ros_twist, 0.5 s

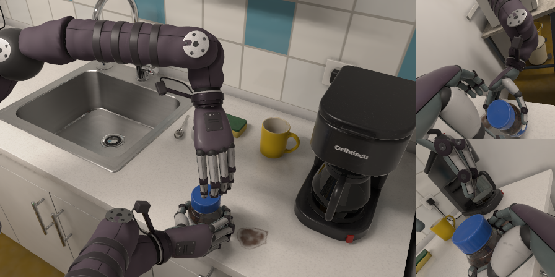R 678 45 59, 45 83 -34, 88 -48 0, 67, tips 15 3 140, 21 85 141, 4 85 141, -12 85 136, -28 82 121. L 674 45 166, 0 0 -100, 10 99 0, 86, tips 15 8 140, 21 -93 141, 4 -93 140, -12 -93 136, -27 -96 121. Camera 535 -492 709, 21 75 -62, 97 -25 2

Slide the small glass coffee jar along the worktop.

right_twist: {linear: {x: -0.002, y: 0.002, z: -0.002}, angular: {x: 0.00, y: 0.00, z: 0.00}}
right_gripper: {position: 0.052}
right_thumb: {thumb_x: 0.000, thumb_y: 0.000, thumb_z: 0.000}
right_index: {index_x: -0.002, index_y: -0.001, index_z: -0.002}
right_middle: {middle_x: 0.000, middle_y: 0.000, middle_z: 0.000}
right_ring: {ring_x: 0.000, ring_y: 0.000, ring_z: 0.000}
right_little: {little_x: 0.000, little_y: 0.000, little_z: 0.000}
left_twist: {linear: {x: -0.002, y: -0.001, z: -0.001}, angular: {x: 0.00, y: 0.00, z: 0.00}}
left_gripper: {position: 0.086}
left_thumb: {thumb_x: 0.000, thumb_y: 0.000, thumb_z: 0.000}
left_index: {index_x: 0.000, index_y: 0.000, index_z: 0.000}
left_middle: {middle_x: 0.000, middle_y: 0.000, middle_z: 0.000}
left_ring: {ring_x: 0.000, ring_y: 0.000, ring_z: 0.000}
left_little: {little_x: 0.000, little_y: 0.000, little_z: 0.000}
